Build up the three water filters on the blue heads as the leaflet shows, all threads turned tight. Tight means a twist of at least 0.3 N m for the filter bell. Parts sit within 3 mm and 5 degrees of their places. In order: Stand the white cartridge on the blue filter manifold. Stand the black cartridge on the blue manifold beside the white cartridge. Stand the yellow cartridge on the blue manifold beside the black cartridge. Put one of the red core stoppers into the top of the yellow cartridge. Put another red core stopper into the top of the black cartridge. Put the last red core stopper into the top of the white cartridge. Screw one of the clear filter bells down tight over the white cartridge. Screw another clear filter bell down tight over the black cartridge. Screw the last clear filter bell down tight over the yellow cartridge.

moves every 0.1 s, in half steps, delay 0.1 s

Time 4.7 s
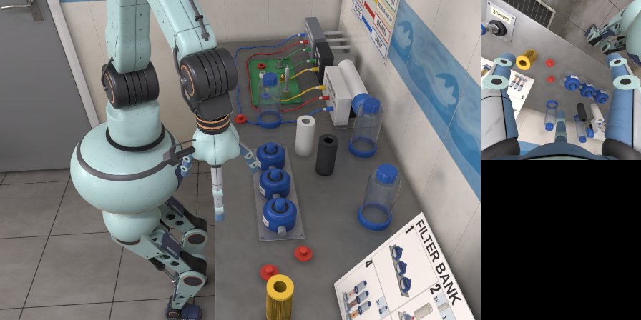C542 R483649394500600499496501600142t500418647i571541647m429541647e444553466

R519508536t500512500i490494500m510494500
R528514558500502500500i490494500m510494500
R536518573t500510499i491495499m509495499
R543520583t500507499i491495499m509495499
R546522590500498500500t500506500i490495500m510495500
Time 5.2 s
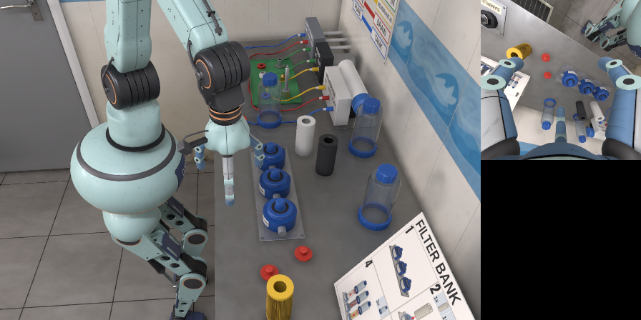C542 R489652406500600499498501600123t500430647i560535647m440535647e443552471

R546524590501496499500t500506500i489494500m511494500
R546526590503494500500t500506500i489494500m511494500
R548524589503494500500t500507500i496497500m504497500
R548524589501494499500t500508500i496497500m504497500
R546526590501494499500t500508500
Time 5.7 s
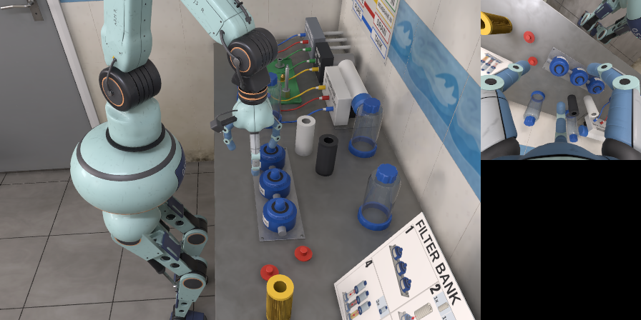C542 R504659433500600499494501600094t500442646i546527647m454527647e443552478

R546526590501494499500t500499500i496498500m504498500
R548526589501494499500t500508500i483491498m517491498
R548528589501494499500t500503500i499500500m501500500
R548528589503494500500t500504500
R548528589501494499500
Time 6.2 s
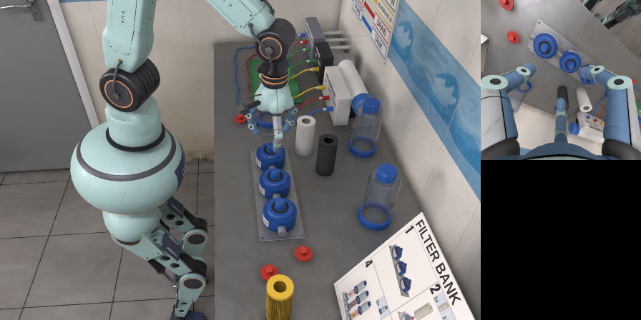C542 R517666457500600499488501599075t500450647i537522646m463522646e450553479

R547530587i504502500m496502500
R548530589501498499500
R548532589
R548534589
R547534587
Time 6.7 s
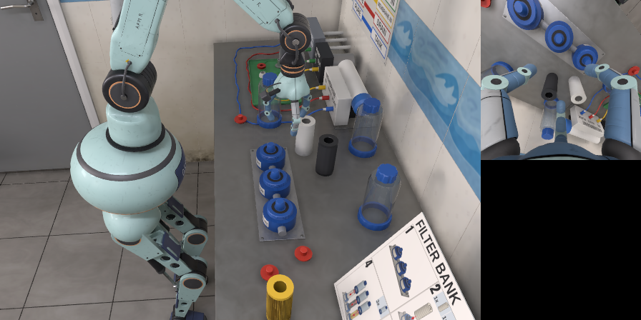C542 R530675482500600499485501599084t500450647i543525646m457525646e463558484

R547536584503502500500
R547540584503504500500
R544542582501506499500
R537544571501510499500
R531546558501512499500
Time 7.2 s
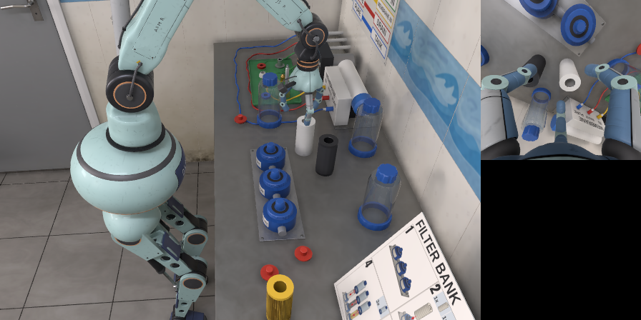C542 R541684503500600500488500599084t500450647i543525646m457525646e475566491

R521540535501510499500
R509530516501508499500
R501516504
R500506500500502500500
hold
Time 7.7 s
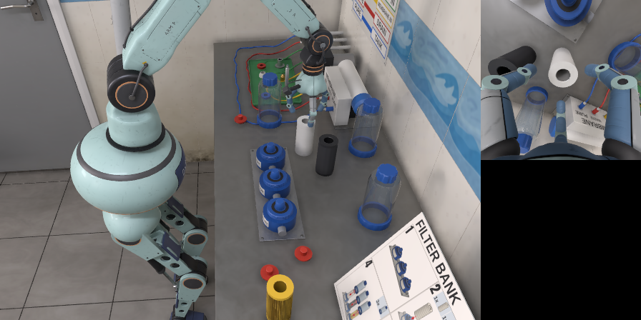C542 R546693512500600500496500600084t500450647i543525646m457525646e483572496

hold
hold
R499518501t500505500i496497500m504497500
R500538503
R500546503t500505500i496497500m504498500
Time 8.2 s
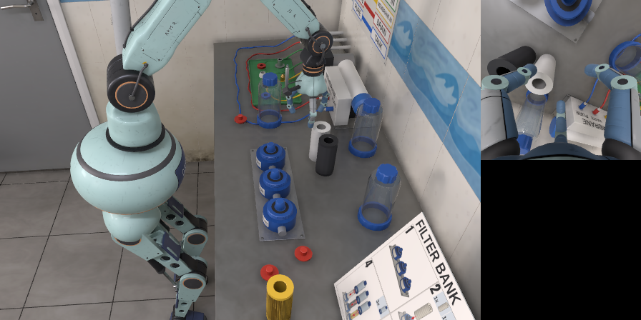C542 R546695512500600500497500600083t500451647i543525646m457525646e484573496

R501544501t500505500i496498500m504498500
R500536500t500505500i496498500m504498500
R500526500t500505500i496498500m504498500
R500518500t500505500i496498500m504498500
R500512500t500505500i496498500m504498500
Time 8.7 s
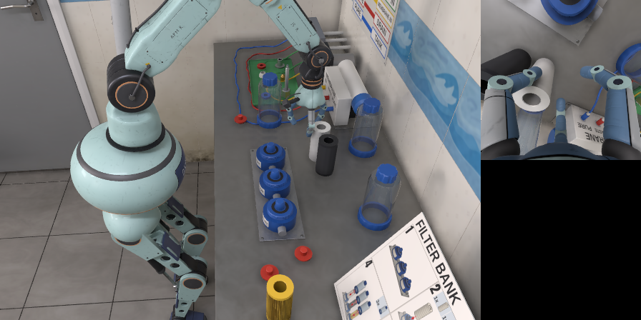C542 R546706512500600500496500600067t500460647i536521647m464521647e489579498

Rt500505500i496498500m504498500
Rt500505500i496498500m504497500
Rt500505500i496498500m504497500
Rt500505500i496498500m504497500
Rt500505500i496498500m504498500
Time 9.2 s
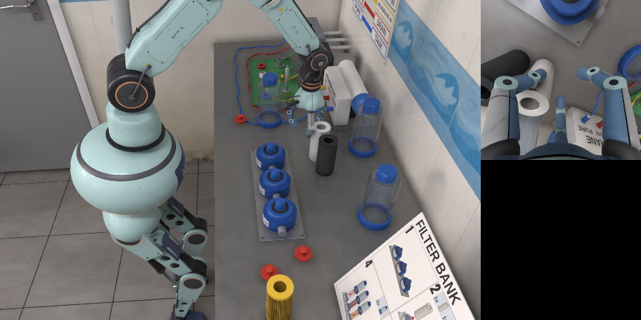C542 R546707512500600500496500600053t500467647i531518647m469517647e490579498

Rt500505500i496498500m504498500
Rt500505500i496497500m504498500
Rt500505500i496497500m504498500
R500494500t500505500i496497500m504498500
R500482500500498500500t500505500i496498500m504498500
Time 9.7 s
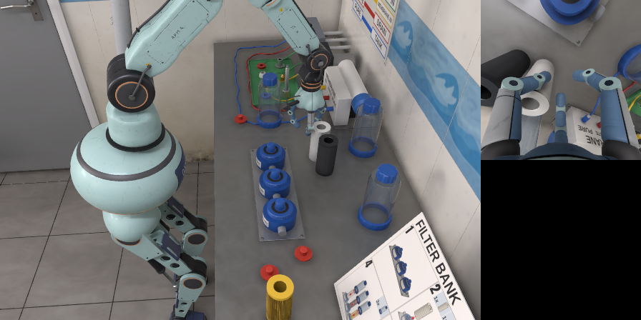C542 R546707512500600500496500600039t500475647i525514647m475514647e489579498

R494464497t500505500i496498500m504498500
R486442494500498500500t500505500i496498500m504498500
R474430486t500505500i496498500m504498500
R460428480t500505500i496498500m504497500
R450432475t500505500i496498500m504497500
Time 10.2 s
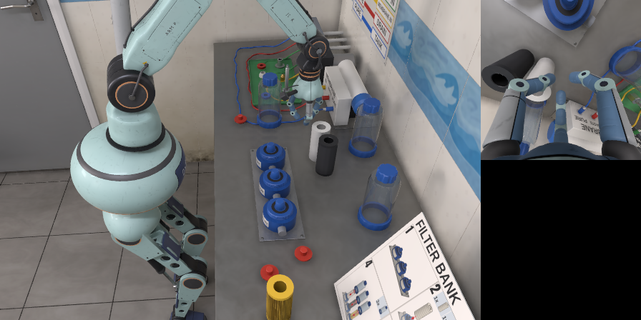C542 R543695511500600500495500600027t500482647i520511647m480512647e482571496

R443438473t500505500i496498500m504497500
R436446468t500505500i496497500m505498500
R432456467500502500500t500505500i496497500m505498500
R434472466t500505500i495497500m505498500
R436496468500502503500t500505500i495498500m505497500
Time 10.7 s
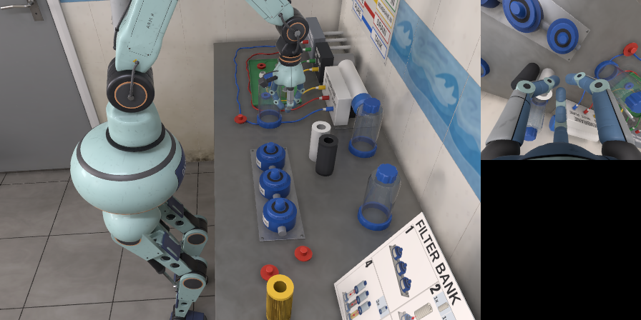C542 R526679503501600500496500600012t500490647i514508647m486508647e462558489

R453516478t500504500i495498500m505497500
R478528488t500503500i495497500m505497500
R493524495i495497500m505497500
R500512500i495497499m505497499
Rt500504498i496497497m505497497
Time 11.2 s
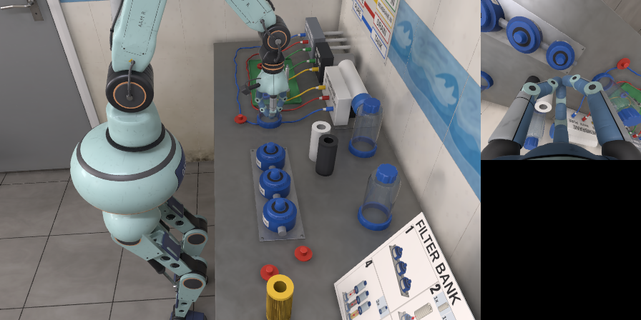C542 R516682498500600500497500600001t500494648i508505648m492505648e458556488

Rt500506497i494496496m506496496
hold
hold
R518498502500512500500t500504498i495497497
R541496506500524500500t500493501i505502500m495502500
R565496512500534500500t500475501i523513501m477513501
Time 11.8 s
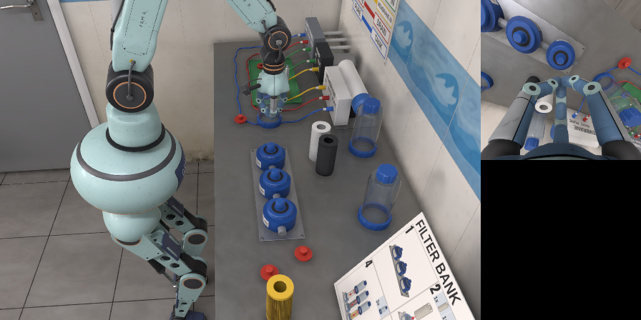C542 R519682498500600500503500600000t500494647i507505647m493505647e460557488

R581496515499542499500t500459500i534519500m466519500
R587500516499546499500t500468499i530518499m469518499
R587504516500546500500t500478498
R584510516500546500500i508505499
R580518514500546500500
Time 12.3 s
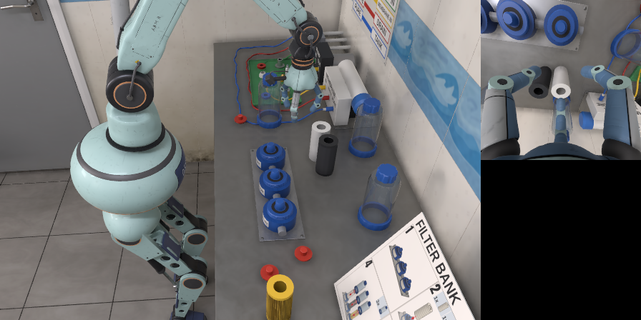C542 R541682502499600500542500591079t500453647i541524647m458524647e476566491

R570532512500544497500
R558542510500544497500
R534540507499534499500
R514534504500522500500
R503518500501510499500
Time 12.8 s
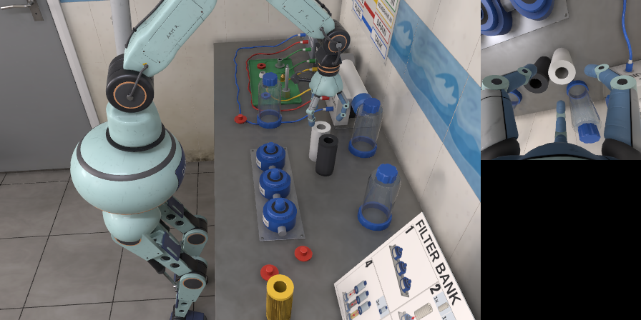C542 R556691504499600499571501571084t500450647i543525647m457525647e487575493

hold
R499500499
hold
hold
hold
R499518501t500505500i496497500m504497500
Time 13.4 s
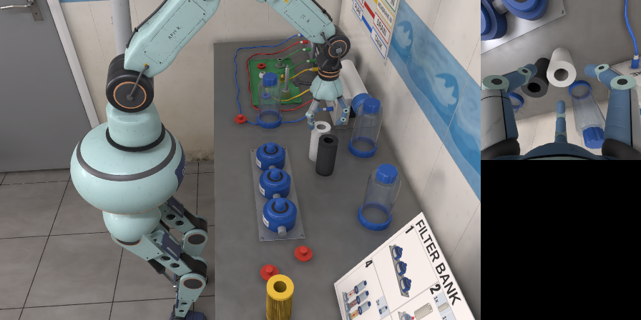C542 R556693504500600500574500567084t500450647i543525647m457525647e488577493

R499538501
R500546500t500505500i496497500m504498500
R500544500t500505500i496498500m504498500
R500538500t500505500i496498500m504498500
R499530501t500505500i496498500m504498500
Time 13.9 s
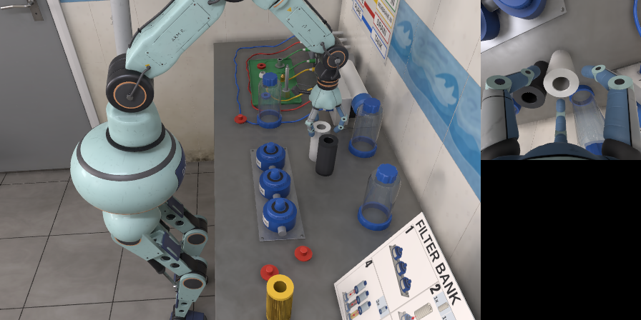C542 R556702504500600500574500567073t500456647i539522647m461523647e492581494

R500518500t500505500i496497500m504498500
R500510500t500505500i496497500m504498500
R500504500t500506500i495497500m504497500
Rt500506500i495498500m504497500
Rt500506500i495498500m504497500
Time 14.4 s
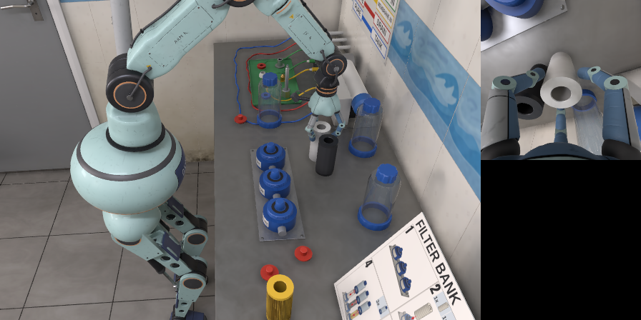C542 R556707505500600500574500567057t500465647i532518647m467519647e494583494

Rt500506500i495497500m505498500
Rt500502499i498499499m502499499
Rt500509497i488493496m512493496
R500498500t500517493i478487490m522487491
R500488500t500523490i472483486m528484487
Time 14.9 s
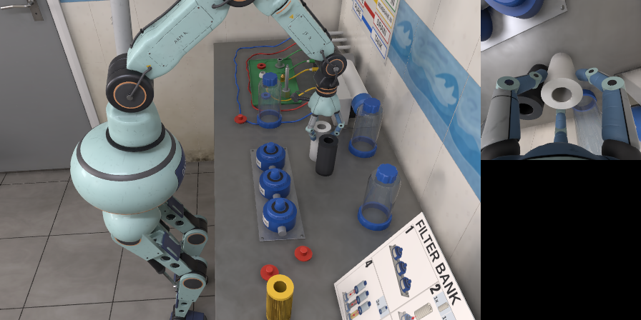C542 R556707505500600500574500567051t500468647i529517646m470517646e494583494

R499474501t500522491
R485452511500498500500
R468434518500496500500
R445422526500492500500
R426424529500490500500
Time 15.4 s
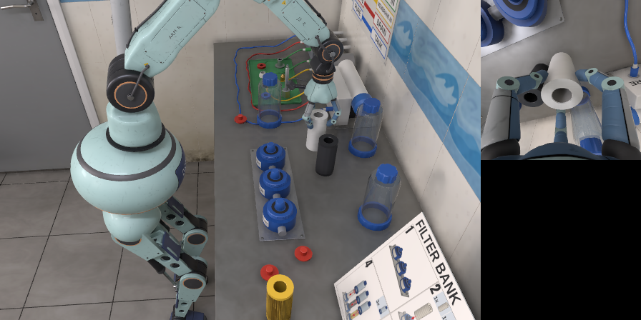C542 R549693508500600500572500570050t500469646i529517646m470517646e484573495

R414430518499490501500
R408438502
R406452477501500501500
R412466456501506501500
R425488444500510503500
